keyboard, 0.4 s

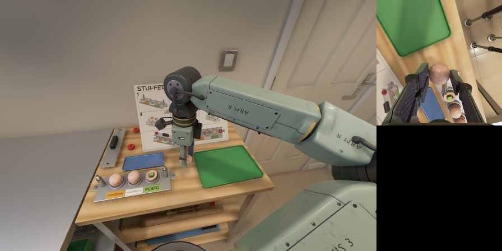R -9 355 298, 1 100 0, -20 0 -98, 40. Base. Camera 476, 0 60 80, 100 0 0

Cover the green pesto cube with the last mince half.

> a90 f4 s8 q12 x1
